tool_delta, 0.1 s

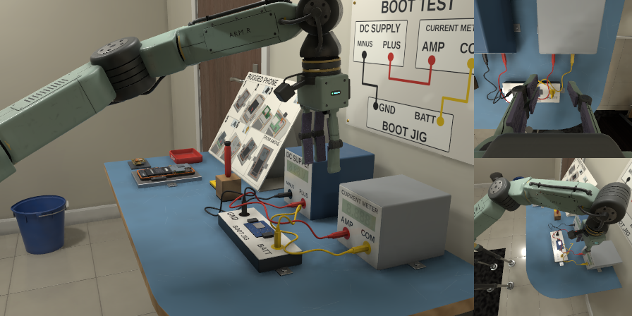R 150 223 776, 7 100 3, 36 0 -93, 53. Base. Camera 408, 0 27 96, 100 1 0

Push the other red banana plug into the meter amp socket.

R500501488500500500507 B500500500
